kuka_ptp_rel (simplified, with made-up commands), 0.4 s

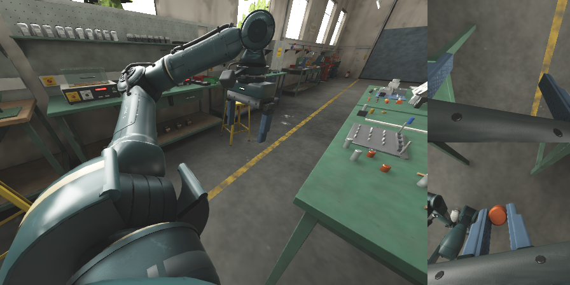R joints 151 81 -117 119 -68 94 9, 365 -327 1043, 28 19 -94, 53 -85 -1, 21. L joints 144 69 -112 112 119 -110 45, 340 326 1060, 0 0 -100, 0 100 0, 110. Torso joints 280. Base. Head 57 31. Camera 78 75 1231, 46 72 -52, 84 -54 0

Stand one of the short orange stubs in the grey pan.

R: GRIP(0.4)
SET_base({forward -1.5, left 42.5, turn_left -2.12})
